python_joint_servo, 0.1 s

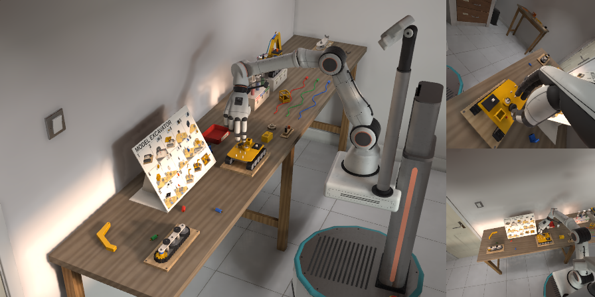R joints 0 23 88 7 96 -140, 585 122 133, -1 -1 -100, -20 98 -1, 37, tips 21 37 177, 33 96 178, 9 96 178, -14 57 94, -31 55 85. Torso joints 426. Base. Camera -154 2231 1447, 31 -79 -53, -93 -37 0
arm.servo_j([0.003, 0.405, 1.532, 0.123, 1.675, -2.450])
arm.gripper.move(0.037)
arm.move_thumb(0.021, 0.037, 0.177)
arm.move_index(0.033, 0.096, 0.178)
arm.move_middle(0.009, 0.096, 0.178)
arm.move_ring(-0.014, 0.057, 0.094)
arm.move_little(-0.031, 0.055, 0.085)
torso.move(0.426)
base.move(0.000, 0.000, 0.000)

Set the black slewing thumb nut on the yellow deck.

arm.servo_j([0.016, 0.347, 1.618, 0.221, 1.527, -2.297])
arm.move_index(0.033, 0.095, 0.178)
arm.move_ring(-0.014, 0.057, 0.093)
arm.move_little(-0.030, 0.055, 0.084)
